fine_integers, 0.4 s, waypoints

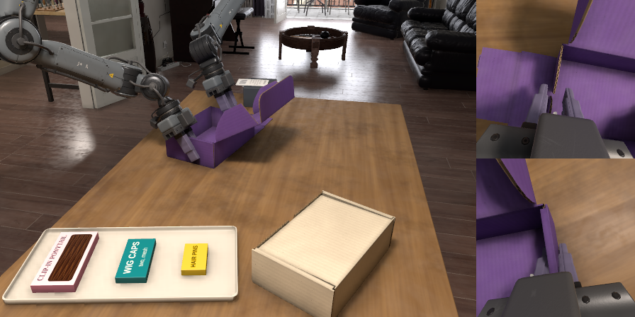R 297 -120 28, 57 0 -82, 0 -100 0, 13. L 276 112 66, 46 0 -89, 1 -100 0, 26. Base. Camera 902 -964 552, -43 77 -46, 87 49 -1
29722,-12047,2839,-29986,28,-9354,1309,27635,11162,6622,-30527,-104,-7396,2640,0,0,0

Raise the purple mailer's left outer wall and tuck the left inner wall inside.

29695,-12057,2351,-29979,172,-9569,18,26441,12488,11659,-30954,-80,-5260,1440,-16,-3,0
